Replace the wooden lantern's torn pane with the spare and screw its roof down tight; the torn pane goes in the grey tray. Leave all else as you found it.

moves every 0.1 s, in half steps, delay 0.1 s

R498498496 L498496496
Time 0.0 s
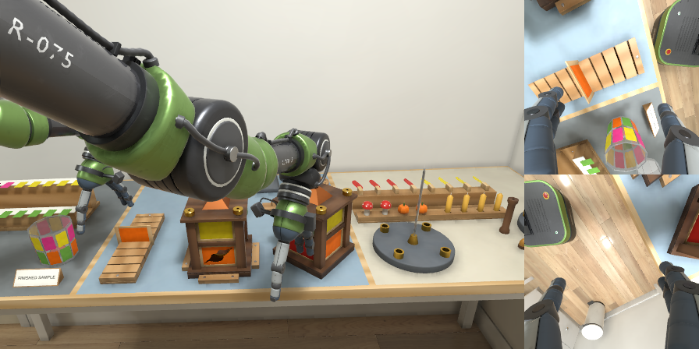C525 R510619395500600500546500589126t500425646i512574647m488574647e479533338 L395619454500600500454500411126t500575645i512426647m488426647e373532394

R498492496e504486507 L498492496e504484507
R498476496e504472507 L498478496e504472507
R497458495e502460504 L499458494e502460504
R497444495e502446504 L499444494e502446504
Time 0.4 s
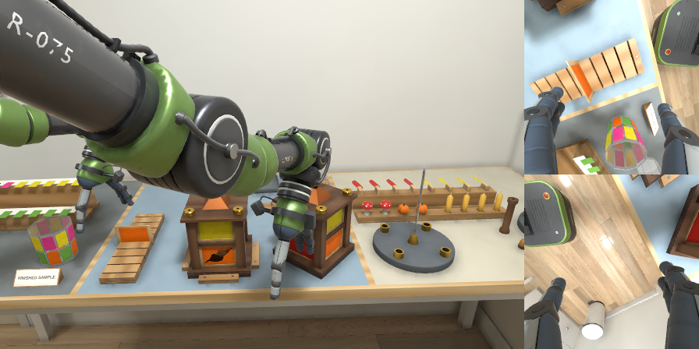C525 R510617395500600500546500589126t500425646i512574647m488574647e479532339 L395617454500600500454500411126t500575645i512426647m488426647e373531394

R498442492e503438505 L499442494e503438505
R499450494e505436509 L497450495e505436509
Re506452511 L497468495e504452512
Le503470510
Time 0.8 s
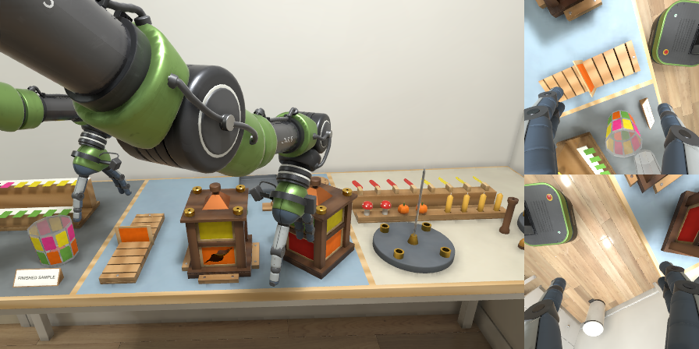C525 R510609394500600500546500589126t500425646i512574647m488574647e479525338 L395609454500600500454500411126t500575645i512426647m488426647e373524394

R498494496
hold
hold
hold
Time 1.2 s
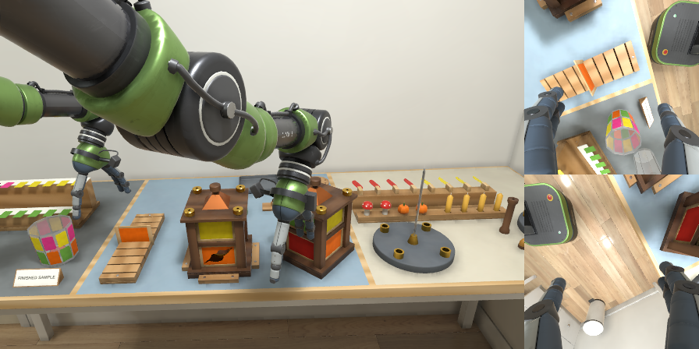C525 R510608395500600500546500589126t500425646i512574647m488574647e479522339 L395608454500600500454500411126t500575645i512426647m488426647e373521394

hold
R503502501503512489500t500508500i500492500m500492500 L522498490509488500500t500491500i500509500m500509500
R509508509506524477500t500512500i500488500m500488500 L549502485516472500500t500488500i500512500m500512500
R515514515511546458500t500511500i500489500m500489500 L587502464524448498500t500489500i500511500m500511500
R519512519515564444500t500510499i500490499m500490499 L613496439528428496500t500489500i500511500m500511500
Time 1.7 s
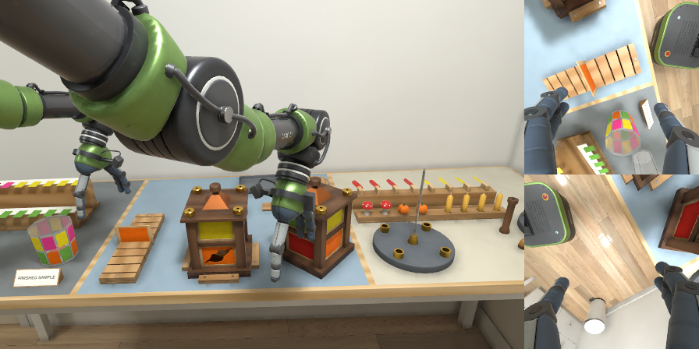C525 R511609395505600501550497586116t500432646i512566647m488566647e478523338 L398608454500600503458503409116t500567646i512434647m488434647e373523392

R515510515521580438500t500511500i500489500m500489500 L621486405524416494500t500489500i500511500m500511500
R507502508524590439500t500511500i500489500m500489500 L616474378516414491500t500489500i500511500m500511500
R494494497530598445500t500512500i500488500m500488500 L599462355504418491500t500489500i500511500m500511500
R480488488533604452500t500511500i500489500m500489500 L582456344494426489500t500489500i500511500m500511500
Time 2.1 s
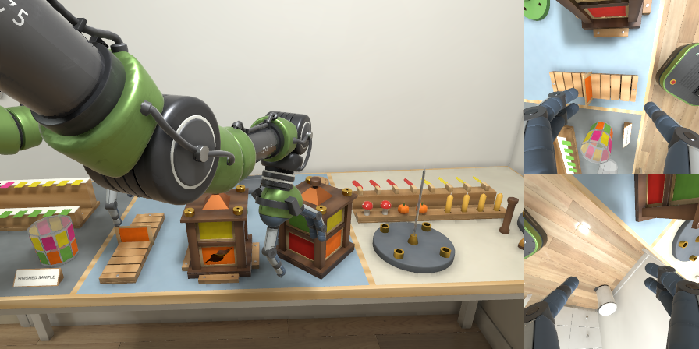C525 R515611398539592501577466555086t500448646i512551647m488551647e469534330 L418606440497598517504517402086t500552646i512449647m488449647e374539371

R463484477537610459500t500511500i500489500m500489500 L562452341488436491500t500489500i500511500m500511500
R447480469540616469500t500511500i500488500m500488500 L544452346484446491500t500489500i500511500m500511500
R429480461543618479500t500512500i500488500m500488500 L528456371483458493500t500489500i500512500m500512500
R414480458547620490500t500512500i500488500m500488500 L517466402485472494500t500488500i500512500m500512500
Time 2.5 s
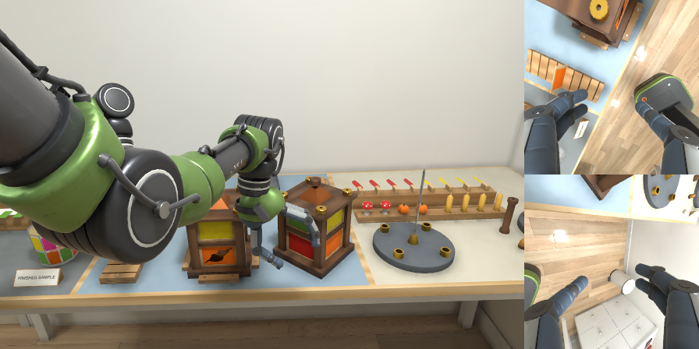C525 R511609396556583491583445504062t500460646i512539647m488539647e463541322 L428600419497599512535513407063t500541646i512460647m488460647e371545359

R400480458548618501500t500505499i500496499m500496499 L508478439489484497500t500495499i500504499m500504499
R388478461550614512500t500517495i500486497m500486497 Lt500482495i500514497m500514497
R377474466549610523500t500505499i500496499m500496499 Lt500495499i500504499m500504499
R372470469549606532500t500515496i500488498m500488498 Lt500484495i500513497m500513497
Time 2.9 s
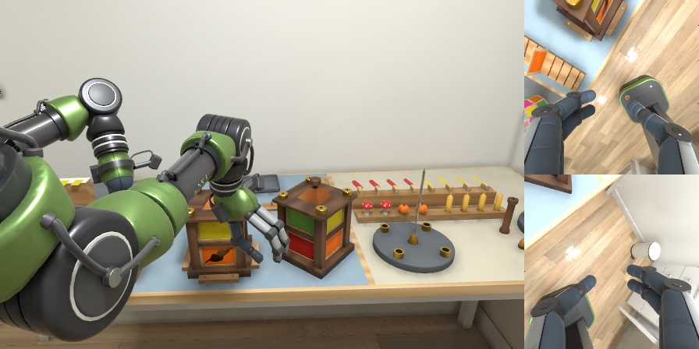C525 R496605389547585479563450441038t500472644i512528646m488528646e455548309 L430596406498600506547506412039t500528645i512472646m488472646e368548352

R367462477547600541500t500494502i500503501m500503501 Lt500506502i500497501m500497501
R370456482545590546500 Lt500507502
R390458489539572543500 Li500494502m500494502
R417464493530554534500i500503501m500503501
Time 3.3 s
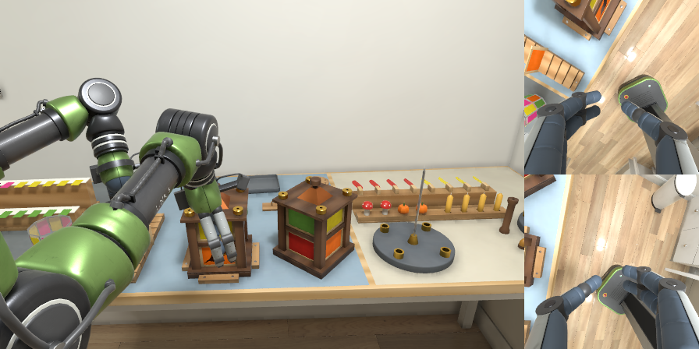C525 R473600386515598486522483404034t500474645i512525646m488525646e448553291 L430596406498600505547505412034t500526645i512475646m488475646e368548352

R448476496517532523500
hold
R490494499503506505500
hold
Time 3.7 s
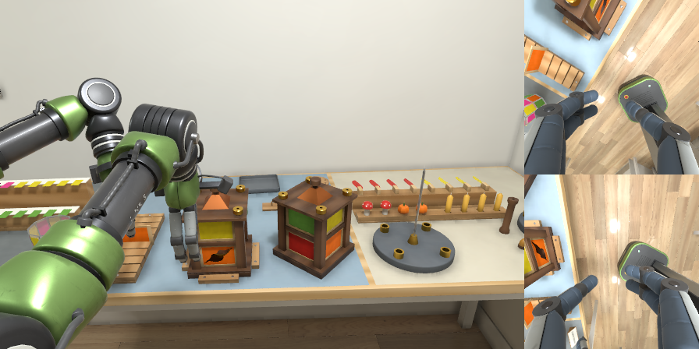C525 R465596385501600494506494400038t500472645i512527647m488527647e447554287 L430596406498600505547505412038t500528645i512473647m488473647e368548353

hold
hold
hold
hold
R498500496
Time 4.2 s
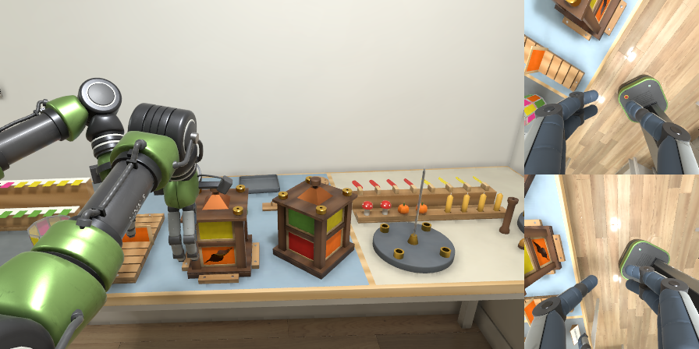C525 R464596385500600495505495400038t500472645i512527647m488527647e447554287 L430596406498600505547505412038t500528645i512473647m488473647e368548352

L498498496
R498498496
R498498496
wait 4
B505504497
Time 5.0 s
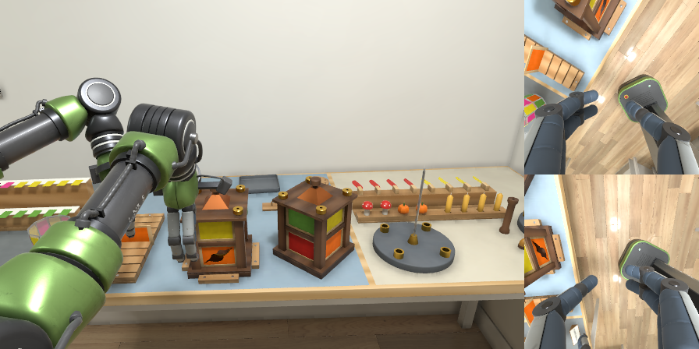C525 R464596385500600495505495400038t500472645i512527647m488527647e447554287 L430596406498600505547505412038t500528645i512473647m488473647e367548352

B514510493
B524517488
B533522484
B540528480
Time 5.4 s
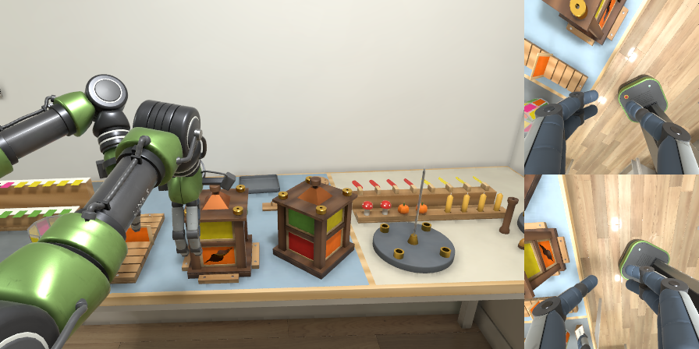C525 R466595390500600495502495400038t500472645i512527647m488527647e446554292 L432595412498600506544506411038t500528645i512473647m488473647e368548359

B547532477
B551535474
B554536473
B554537473
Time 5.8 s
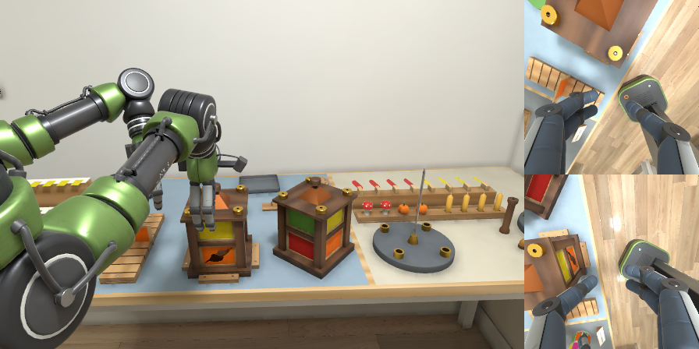C525 R470596411500600495495495400038t500472645i512527647m488527647e444554312 L438596435498600505538505408038t500528645i512473647m488473647e371548384

B552536474
B549534475
B544530477
B538526481
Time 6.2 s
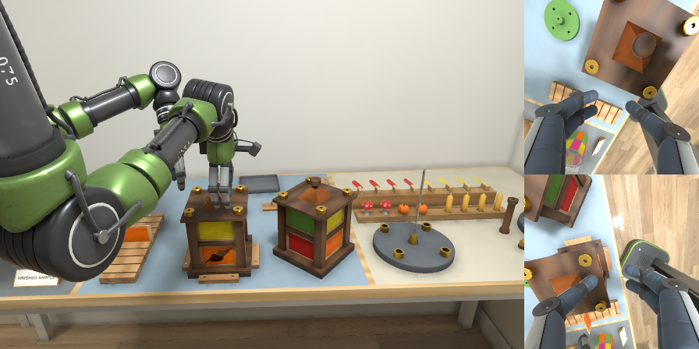C525 R477596431499600495487495401038t500472645i512527647m488527647e443554334 L447596457499600505531505405038t500528645i512473647m488473647e376548412

B530521485
B521515489
B511508494
hold
